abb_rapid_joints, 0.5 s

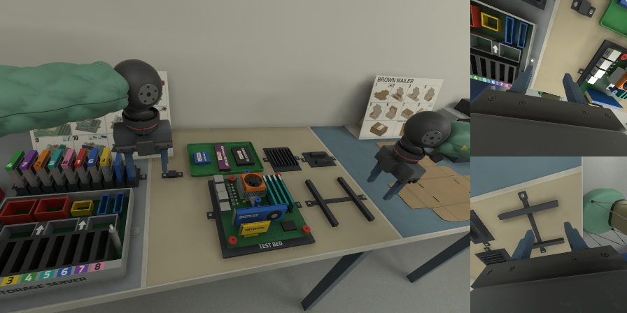R joints 86 75 -85 134 -90 92 -31, 542 -349 934, 0 0 -100, -100 0 0, 60. L joints 110 63 -107 123 98 -86 -115, 633 301 982, 0 0 -100, 11 -99 0, 60. Torso joints 591. Base. Camera 208 247 1380, 72 -27 -64, -23 -96 14
T_ROB_R: MoveAbsJ [85.7,75.2,-84.6,134.0,-90.1,91.6,-31.3], vmax, fine, tool0;
T_ROB_R: g_MoveTo 59.9;
T_ROB_L: MoveAbsJ [109.9,63.0,-107.0,123.3,97.7,-85.7,-115.2], vmax, fine, tool0;
T_ROB_L: g_MoveTo 60.4;
Set_torso [591.4];
Set_base [0.0,0.0,0.0];

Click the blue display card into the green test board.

Stop;
